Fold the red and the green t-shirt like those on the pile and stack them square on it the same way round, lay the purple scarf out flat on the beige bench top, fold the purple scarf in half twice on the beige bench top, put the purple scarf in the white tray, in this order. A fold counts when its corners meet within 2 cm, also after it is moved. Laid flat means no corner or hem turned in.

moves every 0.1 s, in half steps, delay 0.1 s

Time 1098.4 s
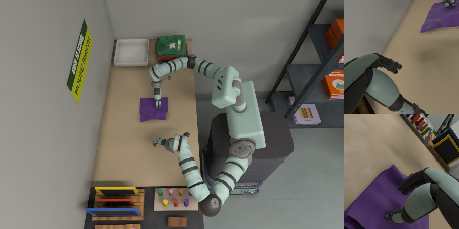C559 R476824467500600498497498400043t513511605i517567605m503568605e529803533 L487801379501600501589499454081t513510603i518411604m503410605e539768302

R498500495 L513494475498506499500
hold
R502498501
hold
hold
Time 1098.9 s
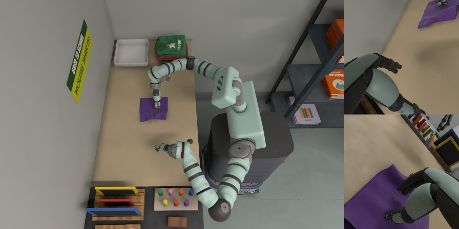C559 R475824465501600498500498400043t513511605i517567605m503568605e527803531 L490800373501600500587499450081t513510603i518411604m503410605e546767298

hold
hold
hold
hold
hold
L504498501
hold
hold
hold
hold
hold
L502496501
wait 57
R502500501504498501500
R501504503510498501500
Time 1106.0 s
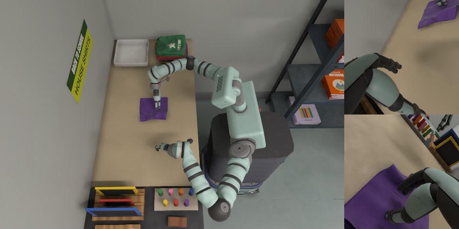C559 R475824465501600498500498400043t513511605i517567605m503568605e527803531 L490800374501600500587499450081t513510603i518411604m503410605e546767298

R499508504516500501500
R499510504519500500500
R501508504515500501500
R501502503510500501500
R501500503
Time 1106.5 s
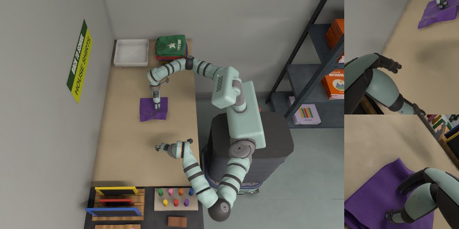C559 R474827467500599511501511401043t513511605i517567605m503568605e525801530 L490800373501600500587499450081t513510603i518411604m503410605e546767298

R502498501
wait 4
R502498501
R502500501
hold
Ri501501500
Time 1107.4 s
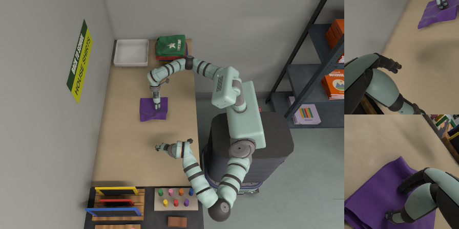C559 R474828467500599513501513401043t513511605i517567605m503568605e525800529 L490800374501600500587499450081t513510603i518411604m503410605e546767298

R502500501
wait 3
R502500501 B494500500
B480500500
B466500499
Ri501503501 B461500499
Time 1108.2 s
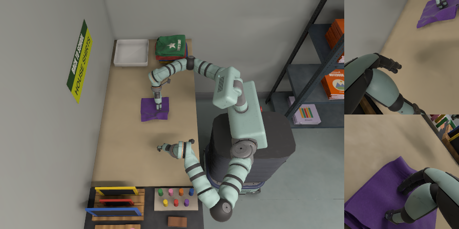C559 R478828467500599513501513401042t513511605i517566605m503567605e529800530 L494801373502600500587498450081t513510603i518411604m503410605e550767298

Rm501501501 B465500500
Ri500501500 B478500500
Ri500499500 L487506500
Rm500499500
hold
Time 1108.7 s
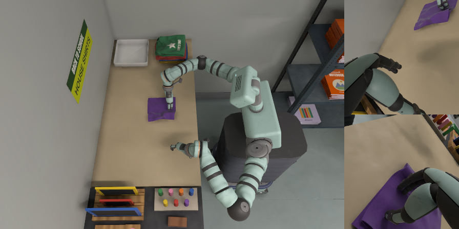C559 R492828467500599513501513401043t513511605i518567605m504567605e543801529 L507801374502600500587498450081t513510603i518411604m503410605e563767298

Ri499501500m499501500
hold
hold
hold
Rm500501500
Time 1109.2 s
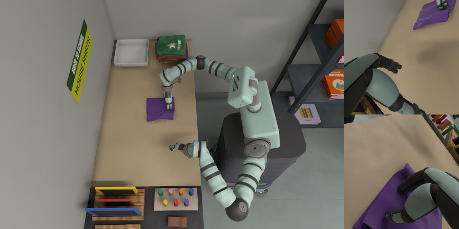C559 R492828467500599513501513401043t513511605i517567605m503567605e543801530 L508800374501600500587499450081t513510603i518411604m503410605e564767298

hold
hold
R502498501500500500500
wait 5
Ri501501500
hold
Rm500501501
hold
hold
Ri500501500
hold
hold
hold
hold
Ri499501500m500502500
hold
hold
hold
hold
Rm500501500
hold
hold
Ri500500501
hold
hold
R502498501i501500500m500500501
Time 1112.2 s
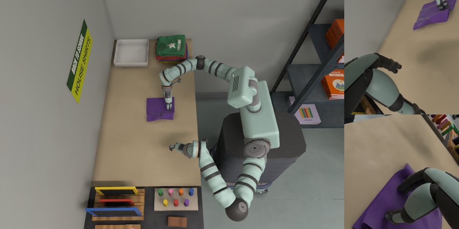C559 R492828467500599513501513401044t513511605i517567606m503569605e543801530 L508800374501600500587499450081t513510603i518411604m503410605e564767298

Rm500499500
hold
hold
hold
Ri500501499
hold
hold
hold
hold
Ri500500501
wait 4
Ri499500500
hold
hold
Ri500499499
hold
hold
hold
Ri500501500
Ri500501501
hold
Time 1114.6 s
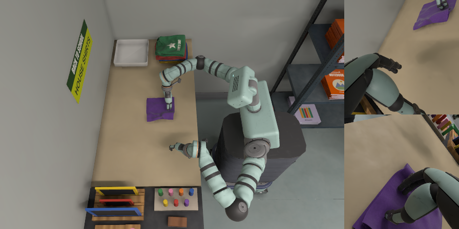C559 R492828467500599513501513401043t513511605i517567605m503568605e543801530 L508800374501600500587499450081t513510603i518411604m503410605e564767298

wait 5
Ri501501500
hold
hold
hold
hold
Ri500501499
hold
hold
hold
Ri500500501
R502494501
R500482500496500501500
R492472499494500500500
R475480500494500500500
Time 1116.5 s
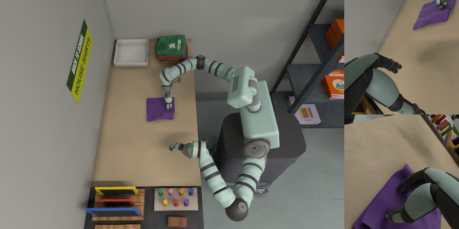C559 R491826467500599511501511401044t513511605i518568606m503568605e542799529 L508800374501600500587499450081t513510603i518411604m503410605e564767298

R458492498494500500500
R441498499494500500500
R429498499493500502500
R427496498493500502500
R431498498493500502500
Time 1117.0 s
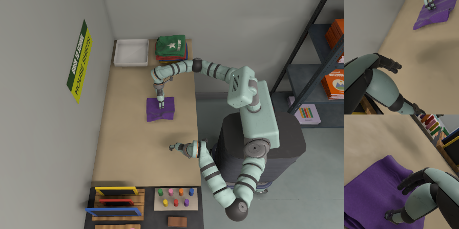C559 R478824467500600505501505400044t513511605i518568606m503568605e536799521 L508800374501600500587499450081t513510603i518411604m503410605e564767298

R448500499493500502500
R466504501495500502500
R485514501
R496522501
R500514500
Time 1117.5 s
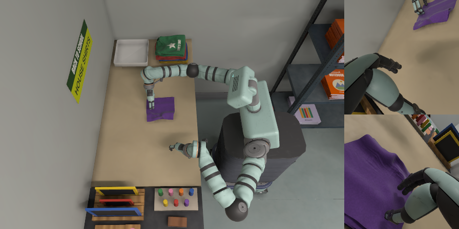C559 R465827466500600500501500400044t513511605i518568606m503568605e530798511 L508800374501600500587499450081t513510603i518411604m503410605e564767298

hold
R504498501
hold
Rt500499499
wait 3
R502500501
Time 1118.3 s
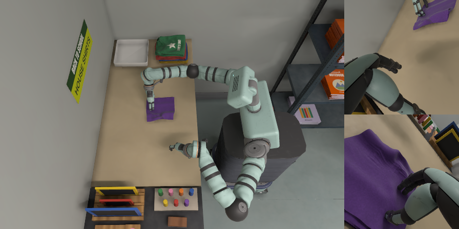C559 R465829466500600500501500400044t513511604i518568606m503567605e530799510 L508800374501600500587499450081t513510603i518411604m503410605e564767298

R502502501t500500501
hold
Ri499499500
hold
R504502501
Rm500501501
hold
R502502501
hold
R506502502
R512502502i501500499
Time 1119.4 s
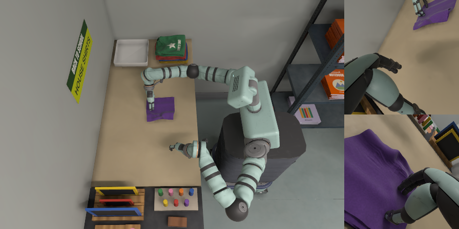C559 R465829466500600500501500400044t513511605i517567606m503567605e530799510 L508800374501600500587499450081t513510603i518411604m503410605e564767298

R516502501
R518502502t501501499
R518502502
R519502500i500500501
R521502501t501500500m501501500
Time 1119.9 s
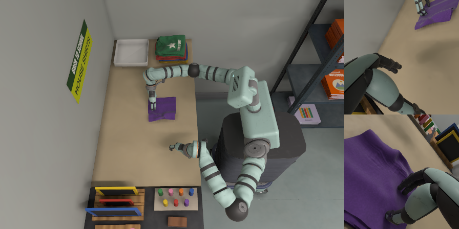C559 R468829466499600500501500400043t512512604i518567605m503567605e532801514 L508800374501600500587499450081t513510603i518411604m503410605e564767298

R520502503
R518502502
R519502500
R519504500m500501501
R518504502t501500501
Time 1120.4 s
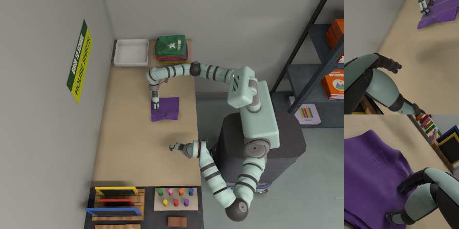C559 R473829466499600500501500400043t513511604i518567606m504568605e535802519 L508800374501600500587499450081t513510603i518411604m503410605e564767298

R518502502i499500500
R518504502
R518504502t501500500
R518504502
R519504500
